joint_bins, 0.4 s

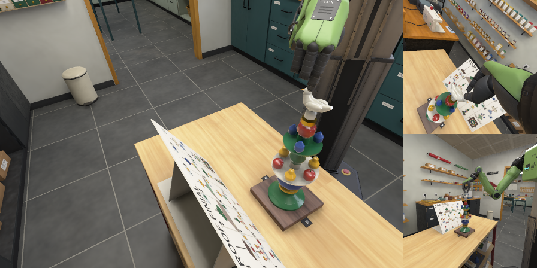R joints 28 9 116 -108 14, 549 -223 1169, 0 0 -100, 96 -27 0, 0, tips 15 37 125, 16 56 125, 6 44 74, -10 40 67. Torso joints 890. Camera 975 -286 1403, -68 -28 -67, -31 95 -8

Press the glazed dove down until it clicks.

120 122 122 142 121 0 128 128 128 128 128 128 128 128 128 128 128 128 128
